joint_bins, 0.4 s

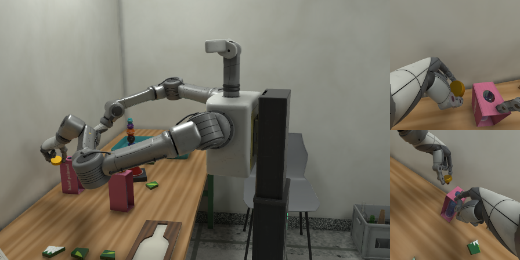R joints 86 49 -89 78 -80 38 -154, 708 -50 950, -15 25 -96, 92 40 -4, 0, tips 27 85 102, 31 119 131, 5 44 70, -11 40 64. L joints 63 37 -55 90 36 -70 92, 808 88 963, 16 -39 -91, -94 -34 -2, 27, tips 14 -20 134, 17 -78 135, 7 -49 68, -11 -47 60. Torso joints 682. Base. Camera -230 1355 1494, 29 -92 -26, -95 -30 -1

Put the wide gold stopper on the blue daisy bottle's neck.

128 128 128 128 128 128 128 0 128 128 128 128 128 128 128 128 128 128 128 128 145 131 118 126 156 140 76 29 129 128 128 128 128 128 128 128 128 128 128 128 128 128 128 128
